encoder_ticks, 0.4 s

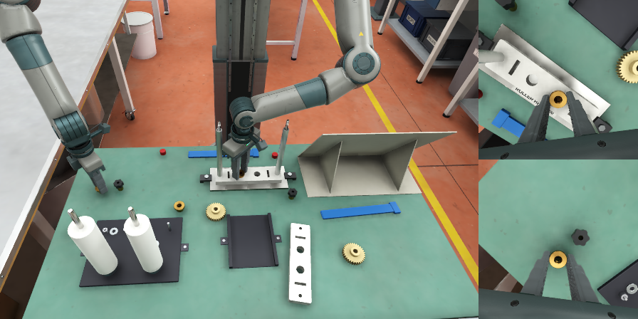R joints 66 56 -123 81 -100 36 -96, 479 -495 791, 0 0 -100, 76 65 0, 33. L joints 46 10 -94 86 -133 77 -53, 445 -35 800, 0 0 -100, 71 -71 0, 33. Torso joints 938. Base. Camera 1111 -112 1602, -67 7 -74, 7 100 4
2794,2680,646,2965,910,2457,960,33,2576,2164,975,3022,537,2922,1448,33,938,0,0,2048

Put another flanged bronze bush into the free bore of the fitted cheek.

2795,2682,647,2966,912,2458,958,23,2575,2166,973,3023,535,2918,1450,0,935,0,0,2048
